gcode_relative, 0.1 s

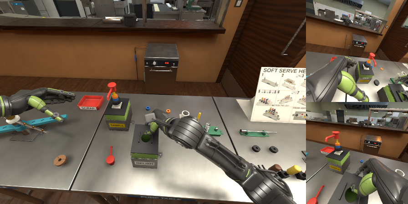R 408 99 1006, 0 55 -83, 99 14 9, 15, tips 15 25 124, 15 65 125, 6 45 63, -10 43 56, -22 42 51. L 363 374 1115, 25 -73 -64, -95 -33 0, 96, tips 15 12 123, 21 -106 124, 4 -106 125, -13 -107 122, -28 -104 102. Base. Head 11 43. Camera 103 18 1435, 72 13 -68, 18 -98 0

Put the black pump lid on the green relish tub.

T1 G91 G1 X0.5 Y0.2 Z-1.0 A-0.5 B-0.1 C0.0 S0.0
